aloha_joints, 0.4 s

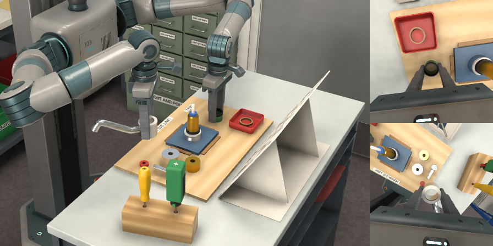R joints 111 54 -85 108 -72 106 -146, 536 -312 180, 2 1 -100, 39 -92 0, 53. L joints 104 25 -100 106 -79 83 -100, 560 64 28, 0 0 -100, 1 -100 0, 43. Torso joints 596. Camera 1344 -1508 1150, -42 72 -55, 86 51 1
[1.816, 0.428, -1.741, 1.843, -1.374, 1.450, -1.744, 0.34, 1.939, 0.940, -1.482, 1.887, -1.250, 1.845, -2.545, 0.42, 0.596]

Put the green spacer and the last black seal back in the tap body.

[1.825, 0.429, -1.734, 1.838, -1.362, 1.460, -1.749, 0.26, 1.940, 0.937, -1.483, 1.884, -1.248, 1.849, -2.544, 0.34, 0.596]
